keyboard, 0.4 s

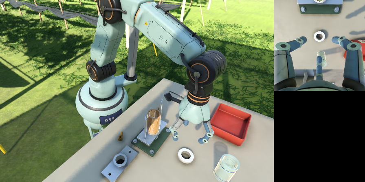R 172 446 354, 0 100 0, 92 0 39, 78, tips 0 -47 146, 40 24 147, -41 23 147. Camera 581, 0 60 80, 100 0 0

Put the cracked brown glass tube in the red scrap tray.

> a59 r53 w46
